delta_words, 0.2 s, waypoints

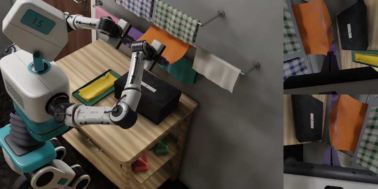R 186 1097 1351, 50 69 52, 48 -72 50, 3. L 34 1097 1498, 50 69 52, -48 72 -50, 3. Base. Camera 1480, 5 70 72, 100 -7 0

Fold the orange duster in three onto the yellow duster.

R left 17 up 1 near 11 tipnear 3 tipleft 3 open 2 L left 15 up 1 near 10 tipnear 3 cw 1 tipleft 3 close 3 B500500500
